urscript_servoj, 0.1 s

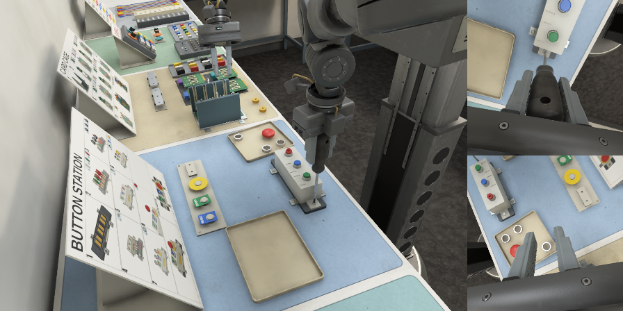R joints 91 59 -97 133 -51 -5 91, 432 -206 237, 19 52 -83, 94 -34 0, 24. L joints 100 16 -116 133 -66 -8 -66, 361 141 166, 0 0 -100, -100 -2 0, 33. Torso joints 860. Base. Camera 717 589 617, -27 -73 -62, -91 40 -8
servoj([1.5959, 1.0360, -1.6967, 2.3223, -0.8962, -0.0871, 1.5879]) # right
rq_move(199) # right
servoj([1.7489, 0.2875, -2.0217, 2.3265, -1.1561, -0.1405, -1.1525]) # left
rq_move(179) # left
set_torso([0.860])
set_base([0.000, 0.000, 0.0000])

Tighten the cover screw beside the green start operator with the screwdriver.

servoj([1.5932, 1.0362, -1.6977, 2.3211, -0.8944, -0.0889, 1.5851]) # right
servoj([1.7542, 0.2825, -2.0322, 2.3242, -1.1459, -0.1428, -0.6304]) # left
rq_move(254) # left
set_base([0.000, 0.000, -0.0001])
